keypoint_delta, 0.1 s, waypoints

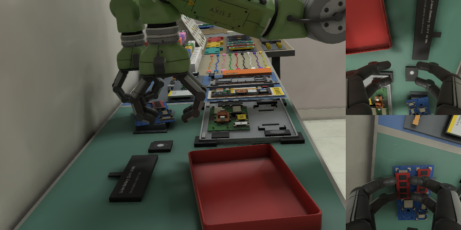R -111 286 1093, 0 100 0, 99 0 14, 22, tips 18 -20 130, 18 18 130, -18 19 130, -18 -19 130. L -26 246 784, 0 100 0, -99 0 12, 48, tips 18 32 132, 18 -32 131, -18 -32 131, -18 32 131. Base. Camera 324, -2 29 96, 100 8 0

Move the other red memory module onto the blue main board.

R500516501515500502486500498t500504498i500493497m500493497r500507497 L499500501505501499496501499t500500499i500500500m500500500r500499500 B500500500
